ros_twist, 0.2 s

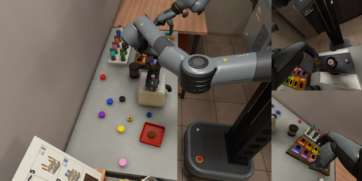R 491 -260 996, 1 0 -100, 100 -1 1, 73, tips 17 2 123, 28 91 125, 6 91 125, -13 40 67. L 509 2 974, 0 1 -100, 87 49 0, 16, tips 15 -28 124, 25 -61 125, 6 -61 124, -13 -42 57. Base. Camera 472 717 1642, 12 -64 -76, -99 -16 -2

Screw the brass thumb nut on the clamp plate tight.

right_twist: {linear: {x: 0.000, y: 0.000, z: 0.000}, angular: {x: 0.00, y: 0.00, z: 0.00}}
right_gripper: {position: 0.073}
right_thumb: {thumb_x: 0.000, thumb_y: 0.000, thumb_z: 0.000}
right_index: {index_x: 0.000, index_y: 0.000, index_z: 0.000}
right_middle: {middle_x: 0.000, middle_y: 0.000, middle_z: 0.000}
right_ring: {ring_x: 0.000, ring_y: 0.000, ring_z: 0.000}
left_twist: {linear: {x: 0.000, y: 0.002, z: 0.000}, angular: {x: -0.01, y: 0.01, z: -1.49}}
left_gripper: {position: 0.001}
left_thumb: {thumb_x: -0.011, thumb_y: 0.074, thumb_z: 0.024}
left_index: {index_x: 0.005, index_y: -0.037, index_z: 0.012}
left_middle: {middle_x: 0.000, middle_y: -0.025, middle_z: 0.010}
left_ring: {ring_x: -0.001, ring_y: -0.009, ring_z: -0.002}
cmd_vel: {linear: {x: 0.000, y: 0.000}, angular: {z: 0.00}}
